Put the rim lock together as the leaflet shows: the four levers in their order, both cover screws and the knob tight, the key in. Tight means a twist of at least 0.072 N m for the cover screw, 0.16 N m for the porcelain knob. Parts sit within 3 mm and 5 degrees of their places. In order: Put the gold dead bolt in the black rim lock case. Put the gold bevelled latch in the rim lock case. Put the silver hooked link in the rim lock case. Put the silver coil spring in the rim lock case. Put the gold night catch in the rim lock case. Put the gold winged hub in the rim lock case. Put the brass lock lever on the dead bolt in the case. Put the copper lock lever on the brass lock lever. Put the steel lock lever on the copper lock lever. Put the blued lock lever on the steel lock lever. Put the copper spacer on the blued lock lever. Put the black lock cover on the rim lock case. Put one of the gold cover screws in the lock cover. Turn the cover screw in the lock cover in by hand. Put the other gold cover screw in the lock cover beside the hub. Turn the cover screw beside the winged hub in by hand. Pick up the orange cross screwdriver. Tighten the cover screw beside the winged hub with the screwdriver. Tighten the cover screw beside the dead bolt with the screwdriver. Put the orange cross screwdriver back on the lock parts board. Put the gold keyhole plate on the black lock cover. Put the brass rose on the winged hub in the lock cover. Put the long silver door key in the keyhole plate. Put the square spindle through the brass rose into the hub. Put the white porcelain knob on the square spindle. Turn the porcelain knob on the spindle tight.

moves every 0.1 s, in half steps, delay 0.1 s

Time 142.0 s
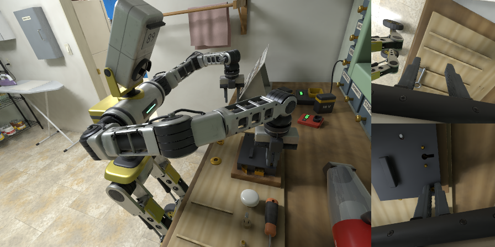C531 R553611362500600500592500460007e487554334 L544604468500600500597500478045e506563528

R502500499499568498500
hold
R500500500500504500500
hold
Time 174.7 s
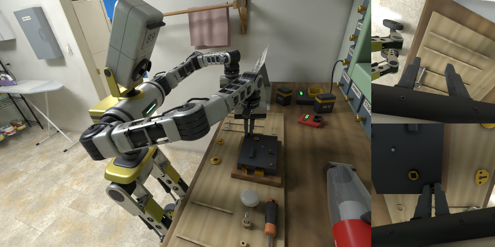C531 R547611405500600500404500528007e495558356 L544604467500600500597500478045e506563528

R503500501500616500500
R503500501500616500500
R503500501499616498500
R502500499499616498500e496484501
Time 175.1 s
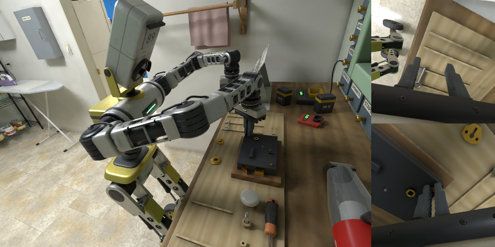C531 R547611405500600500460500592007e494557356 L544604467500600500597500478045e506563528

R502500499500616500500
R502500499500616500500
R502500499500616500500
R502500499500614500500
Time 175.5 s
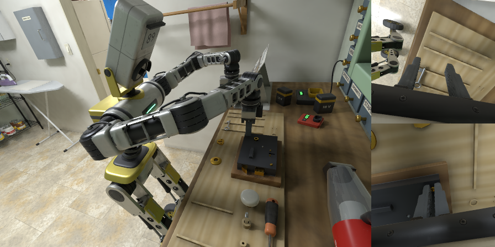C531 R547611405500600500535500594007e494554357 L544604468500600500598500478045e506563528

R502500499499616498500
R502500499499616498500
R502500499500616500500
R502500499500616500500
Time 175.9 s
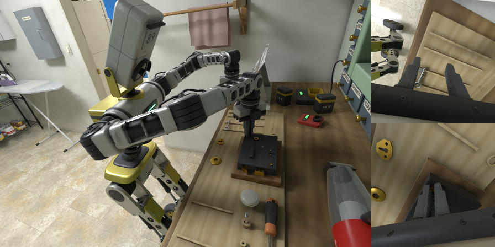C531 R547611405500600500597500523007e493552357 L544604468500600500598500478045e506563528

R502500499500608500500
R502500499500566500500
R502500499500524500500
hold
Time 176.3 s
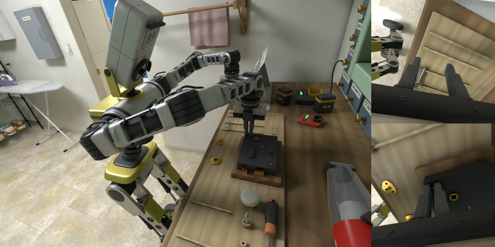C531 R547611405500600500588500453007e492550358 L544604468500600500597500478045e506563528

hold
R500500500500450500515
R500500500500400500507
R500502500500384500500
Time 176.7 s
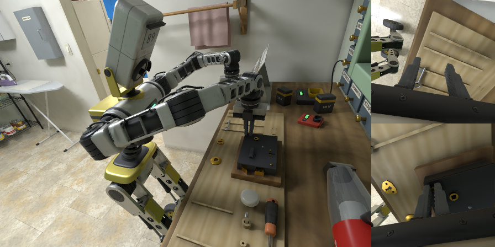C531 R547611405500600500593500464013e493550358 L544604468500600500597500478045e506563528

R500500500500384500500
R500500500500384500500e501506497
R500500500499384498500
R500500500499384498500
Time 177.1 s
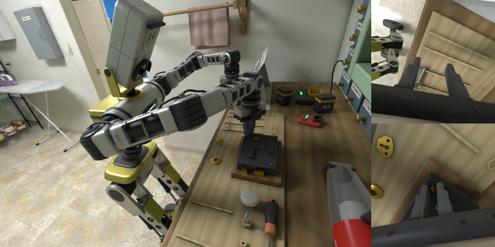C531 R547611405500600500587500549014e493553357 L544604468500600500597500478045e506563528

R500500500500384500500
R500500500500384500500
R500500500500386500500
R500500500500386500500
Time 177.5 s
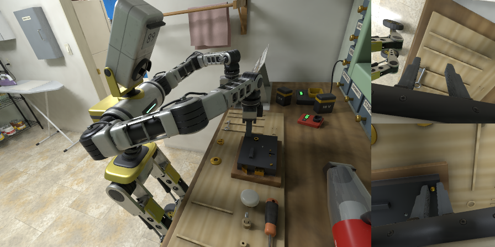C531 R547611405500600500518500598014e494555357 L544604468500600500597500478045e506563528

R500500500500384500500
R500500500500384500500
R500500500500384500500
R500500500500384500500
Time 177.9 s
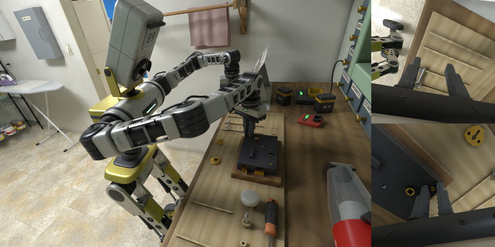C531 R547611405500600500437500577014e494557356 L544604468500600500597500478045e506563528

R500502500500384500500
R500500500500384500500
R500500500500384500500
R500500500500384500500
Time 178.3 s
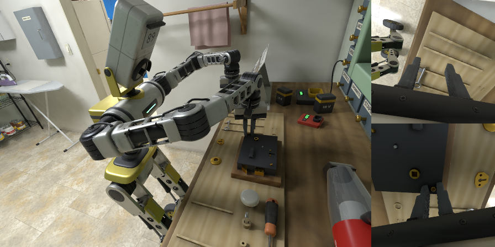C531 R547611405500600500400500501014e495559356 L544604468500600500598500478045e506563528

R500500500500384500500
R500500500500384500500
R500500500500384500500
R500500500500386500500
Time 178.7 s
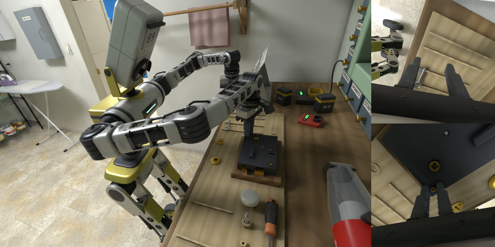C531 R547611405500600500435500424014e495561355 L544604468500600500598500478045e506563528

R500500500500386500500
R500500500500384500500
R500500500500400500486
R500500500500480500500
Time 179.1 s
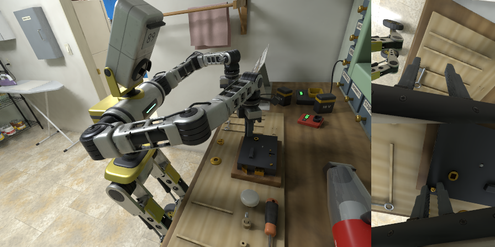C531 R547611405500600500517500401014e495562355 L544604468500600500597500478045e506563528

R500500500498568501500
R500500500498608501500
R500500500500616500500
R500500500500616500500e498488501
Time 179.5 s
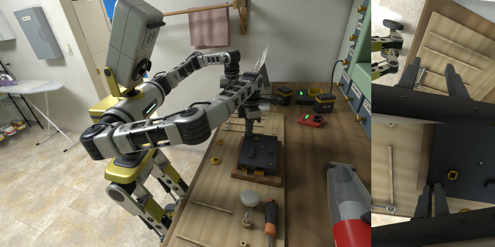C531 R547611405500600500490500401007e495562356 L544604468500600500597500478045e506563528

R500500500500616500500
R500500500500616500500
R501500502500616500500
R501500502499616498500
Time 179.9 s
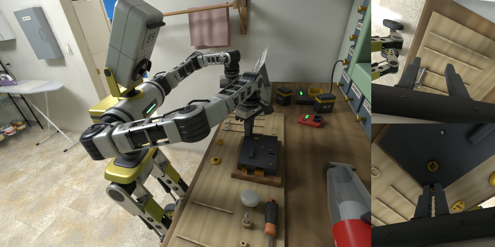C531 R547611405500600500424500436007e495560356 L544604468500600500597500478045e506563528

R501500502500614500500
R503500501500614500500
R503500501500616500500
R503500501500616500500
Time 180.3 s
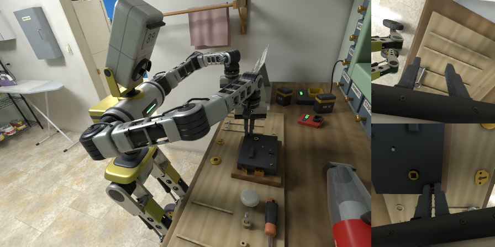C531 R547611405500600500404500527007e495558356 L544604467500600500597500478045e506563528

R503500501499616498500
R503500501499616498500
R502500499500616500500
R503500501500616500500
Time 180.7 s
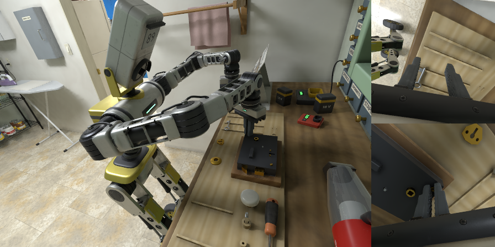C531 R547611405500600500460500591007e494557356 L544604467500600500597500478045e506563528

R503500501499616498500e497486503
R502500499499616498500
R502500499500616500500
R502500499500614500500
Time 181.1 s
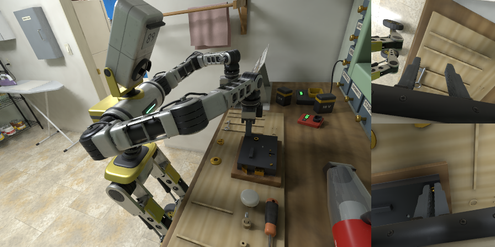C531 R547611405500600500544500590007e494555357 L544604467500600500597500478045e506563528

R502500499499614498500
R502500499500616500500
R502500499500616500500
R502500499500616500500e495480510
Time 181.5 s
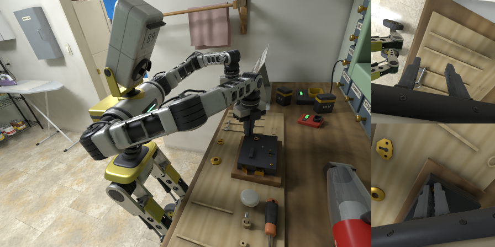C531 R547611405500600500597500524007e493552357 L544604468500600500598500478045e506563528

R502500499498608501500
R502500499498568501500
R502500499500524500500
hold
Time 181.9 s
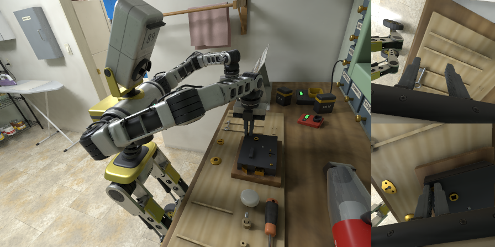C531 R547611405500600500590500456007e492549359 L544604468500600500598500478045e506563528

hold
R502500499500450500514
R502500499500402500508
R500500500500386500500
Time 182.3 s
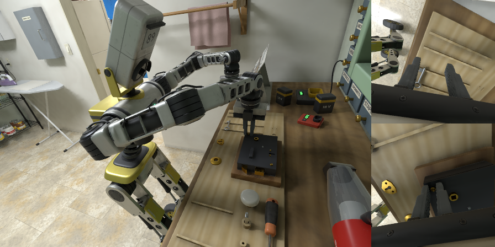C531 R547611405500600500594500465021e492549359 L544604468500600500598500478045e506563528

R500500500500384500500
R498500501500384500500
R500502500500384500500
R500502500500384500500
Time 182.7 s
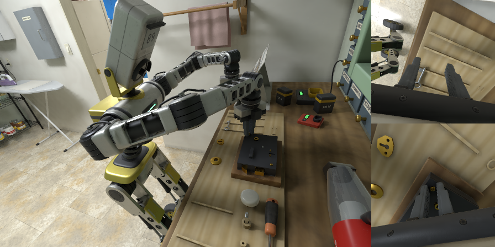C531 R547611405500600500587500549015e493552358 L544604468500600500597500478045e506563528

R500500500500386500500
R500500500500386500500
R500500500500384500500
R500500500500384500500
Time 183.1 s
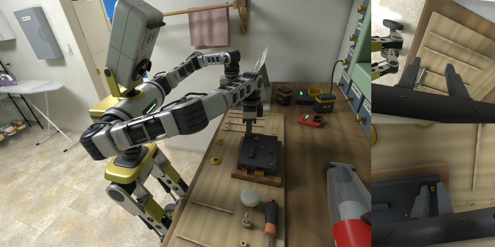C531 R547611405500600500519500598015e494555357 L544604468500600500597500478045e506563528

R500500500500386500500
R500500500500386500500
R500500500500384500500
R500500500500384500500
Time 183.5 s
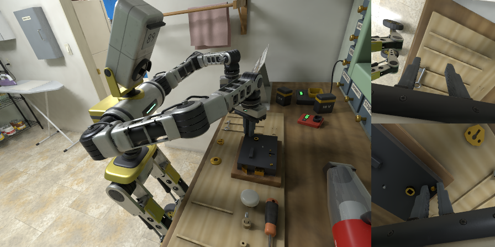C531 R547611405500600500437500578015e494557356 L544604468500600500597500478045e506563528

R500500500501384502500
R500500500500384500500
R500500500500384500500
R500500500500386500500
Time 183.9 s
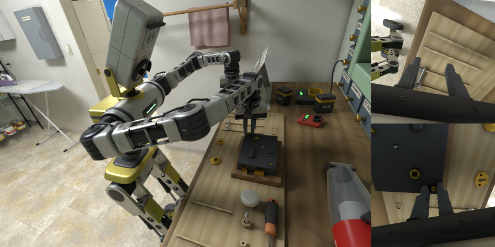C531 R547611405500600500400500501015e495559356 L544604468500600500598500478045e506563528

R500500500500386500500
R500502500500384500500
R500500500500384500500
R500500500500384500500
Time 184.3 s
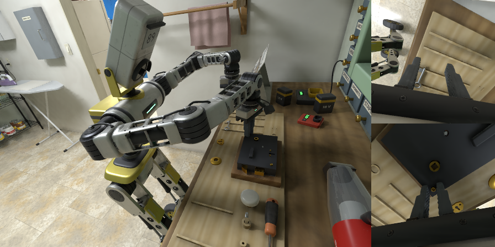C531 R547611405500600500435500424015e495561355 L544604468500600500597500478045e506563528

R500500500500384500500
R500500500500386500500
R500500500500402500485
R500500500500482500500
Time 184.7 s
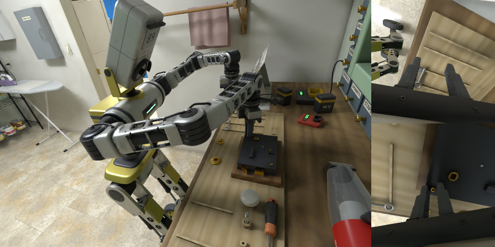C531 R547611405500600500516500401015e495562355 L544604468500600500597500478045e506563528

R500500500498568501500
R500500500498608501500
R500500500500616500500
R500500500500616500500e497488499
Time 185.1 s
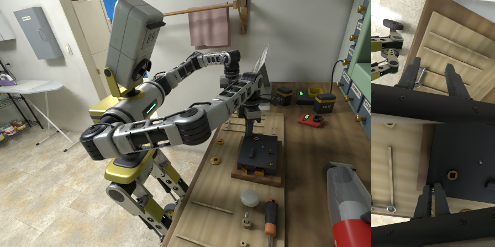C531 R547611405500600500489500401007e495562356 L544604468500600500597500478045e506563528

R500500500500614500500
R500500500500614500500
R500500500500616500500
R501500502500616500500
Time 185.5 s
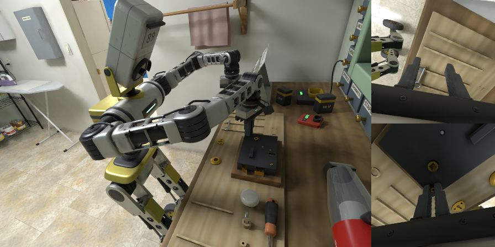C531 R547611405500600500417500445007e495560356 L544604467500600500597500478045e506563528

R501500502500616500500
R501500502499616498500
R501500502499616498500
R501500502500616500500
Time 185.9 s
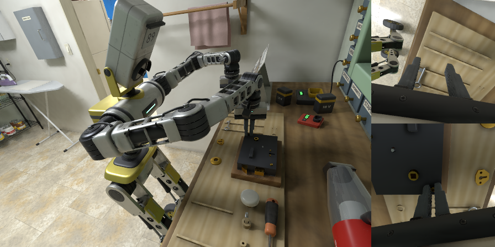C531 R547611405500600500402500518007e495559356 L544604467500600500597500478045e506563528

R503500501500616500500
R503500501500614500500
R503500501499614498500
R503500501499616498500e497486503
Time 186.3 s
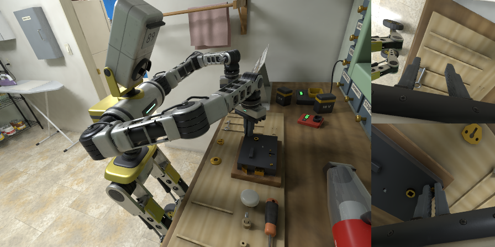C531 R547611405499600500460500592007e494557356 L544604468500600500598500478045e506563528

R503500501499616498500
R502500499499616498500
R502500499500616500500
R502500499500616500500
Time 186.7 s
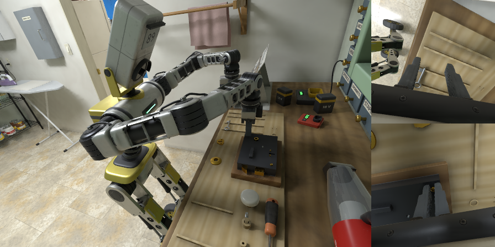C531 R547611405500600500535500594007e494555357 L544604468500600500598500478045e506563528

R502500499500616500500
R502500499499616498500
R502500499499616498500
R502500499500616500500e495480508
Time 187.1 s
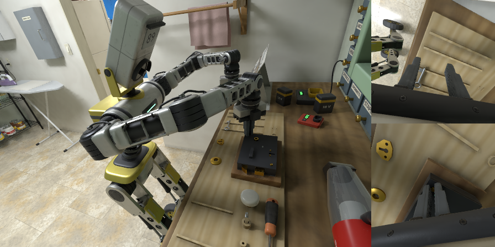C531 R547611405500600500594500533007e493552357 L544604468500600500598500478045e506563528

R502500499500608500500
R502500499500566500500
R500500500500522500500
R500500500500504500500
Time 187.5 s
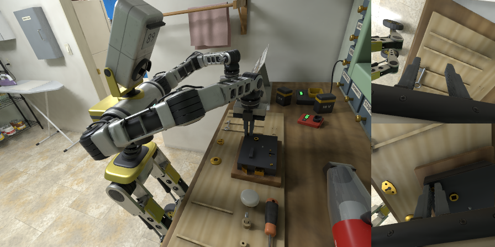C531 R547611405500600500589500455007e492549359 L544604468500600500597500478045e506563528

hold
R500500500500492500514
R500500500500450500507
R500500500500408500500
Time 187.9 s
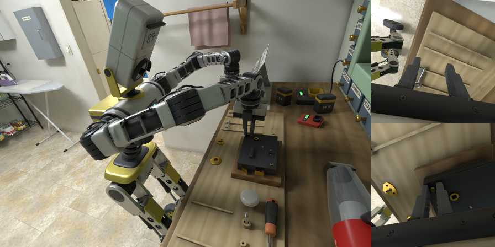C531 R547611405500600500588500453021e492549359 L544604468500600500597500478045e506563528

R499502498500388500500
R500502500500384500500
R500500500500384500500
R500500500500386500500
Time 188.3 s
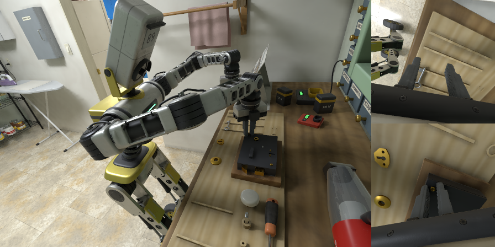C531 R547611405500600500596500528014e493552357 L544604468500600500597500478045e506563528

R500500500499386498500
R500500500499384498500
R500500500500384500500
R502500499500384500500
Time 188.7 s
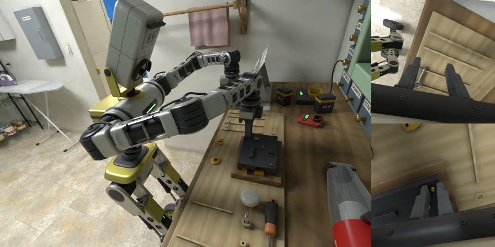C531 R547611405500600500550500587014e494555357 L544604468500600500597500478045e506563528

R502500499500384500500
R500500500500384500500
R498500501500384500500
R500500500500384500500
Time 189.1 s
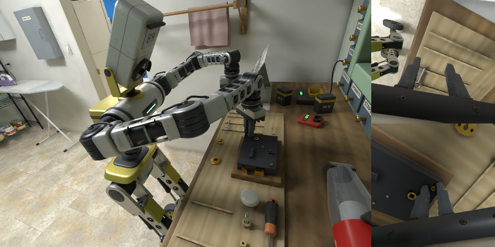C531 R547611405500600500455500589014e494557356 L544604468500600500598500478045e506563528

R500500500500386500500
R500500500500386500500
R500500500500384500500
R500500500500384500500
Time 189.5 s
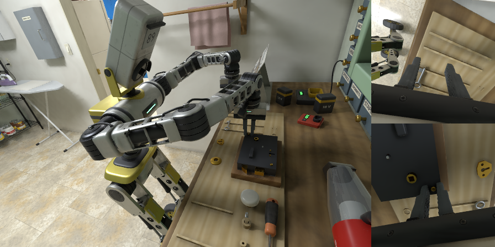C531 R547611405500600500403500523014e495559356 L544604468500600500598500478045e506563528

R500500500500384500500
R500500500500384500500
R500502500500384500500
R500500500500384500500
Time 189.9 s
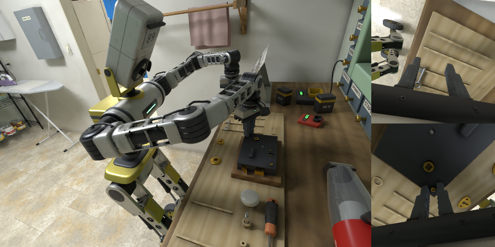C531 R547611405500600500420500440014e495561355 L544604468500600500597500478045e506563528

R500500500500384500500
R500500500500386500500
R500500500500386500500
R500500500500400500485
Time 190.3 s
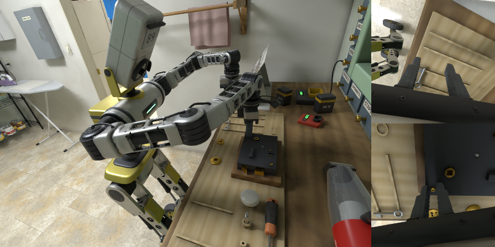C531 R547611405500600500484500401014e495562355 L544604468500600500597500478045e506563528

R500500500500480500500
R500500500498568501500
R500500500498608501500
R500500500500616500500
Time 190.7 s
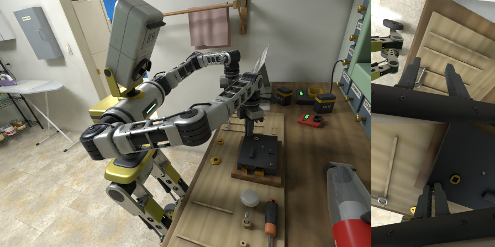C531 R547611405500600500511500401007e495562356 L544604468500600500597500478045e506563528

R500500500500616500500e497488499
R500500500500616500500
R500500500500616500500
R500500500500616500500
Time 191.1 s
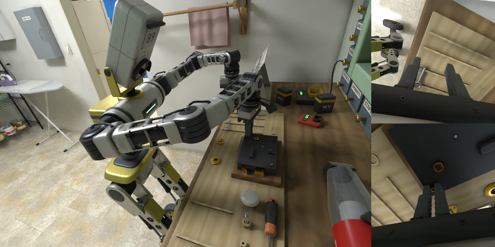C531 R547611405500600500431500428007e495561356 L544604467500600500597500478045e506563528

R500500500500616500500
R500500500500614500500
R501500502500614500500
R501500502500616500500
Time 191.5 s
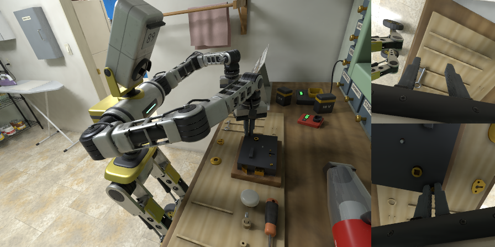C531 R547611405500600500400500496007e495559356 L544604468500600500597500478045e506563528

R501500502500616500500
R503500501500616500500
R503500501500616500500
R503500501500616500500
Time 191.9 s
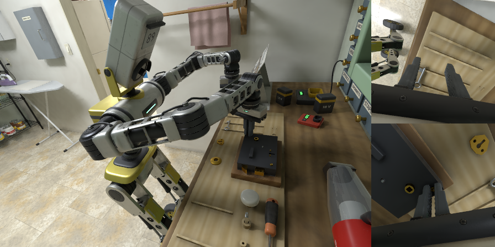C531 R547611405500600500441500581007e494558356 L544604467500600500597500478045e506563528

R502500499500616500500
R502500499500616500500
R502500499498616501500e494480507
R502500499498616501500
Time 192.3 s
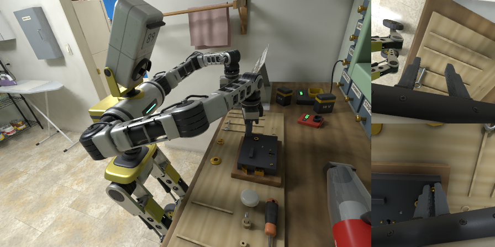C531 R547611405500600501525499597007e494556356 L544604468500600500598500478045e506563528

R502500499497616499500
R502500499499616498500
R502500499500614500500
R502500499500614500500
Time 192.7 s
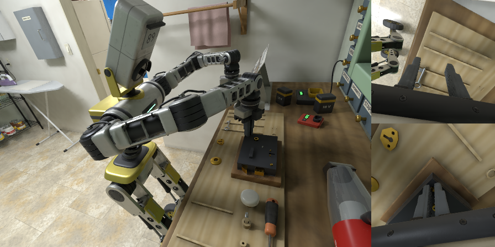C531 R547611405500600500585500553007e493552357 L544604468500600500598500478045e506563528

R502500499500616500500
R502500499500608500500
R500500500500568500500
hold
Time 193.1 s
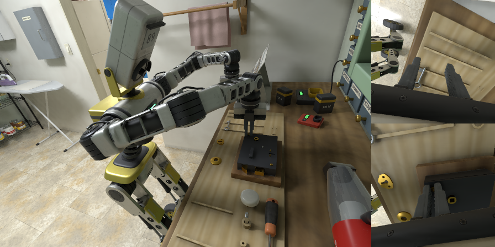C531 R547611405500600500595500470007e493550358 L544604468500600500598500478045e506563528

hold
hold
R500500500500452500514
R500500500500404500507
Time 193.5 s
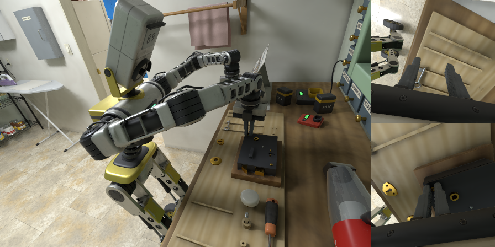C531 R547611405500600500588500452007e492550358 L544604468500600500597500478045e506563528

R500500500500386500500
R500500500500386500500
R500500500500386500500
R502502499500386500500
